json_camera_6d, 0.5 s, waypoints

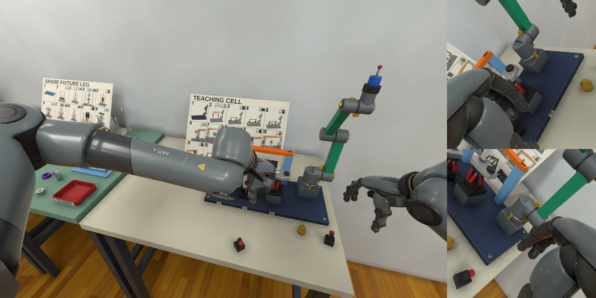R 358 158 522, 0 83 55, -10 -55 83, 78, tips 17 0 123, 28 94 125, 6 94 124, -13 40 66. L 100 122 564, 0 83 56, -68 41 -61, 41, tips 17 -18 123, 26 -76 124, 6 -76 125, -13 -40 67. Base. Head 17 33. Camera 552, 0 -84 -55
{"right": {"position": [0.358, 0.158, 0.522], "rotation": [-0.995, 0.052, -0.088, -0.102, -0.550, 0.829], "gripper": 0.078, "thumb": [0.017, 0.000, 0.123], "index": [0.028, 0.094, 0.125], "middle": [0.006, 0.094, 0.124], "ring": [-0.013, 0.040, 0.066]}, "left": {"position": [0.100, 0.122, 0.564], "rotation": [0.733, 0.378, -0.565, -0.680, 0.411, -0.607], "gripper": 0.041, "thumb": [0.017, -0.018, 0.123], "index": [0.026, -0.076, 0.124], "middle": [0.006, -0.076, 0.125], "ring": [-0.013, -0.040, 0.067]}, "base": [0.000, 0.000, 0.000], "head": [0.290, 0.580]}

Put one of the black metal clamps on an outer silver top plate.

{"right": {"position": [0.358, 0.158, 0.522], "rotation": [-0.995, 0.053, -0.087, -0.102, -0.549, 0.829], "gripper": 0.078, "thumb": [0.017, 0.000, 0.123], "index": [0.028, 0.094, 0.125], "middle": [0.006, 0.094, 0.124], "ring": [-0.013, 0.040, 0.066]}, "left": {"position": [0.047, 0.234, 0.550], "rotation": [0.440, 0.494, -0.750, -0.898, 0.238, -0.370], "gripper": 0.042, "thumb": [0.017, -0.018, 0.123], "index": [0.026, -0.076, 0.124], "middle": [0.006, -0.076, 0.125], "ring": [-0.013, -0.040, 0.067]}, "base": [0.000, 0.000, 0.000], "head": [0.287, 0.582]}
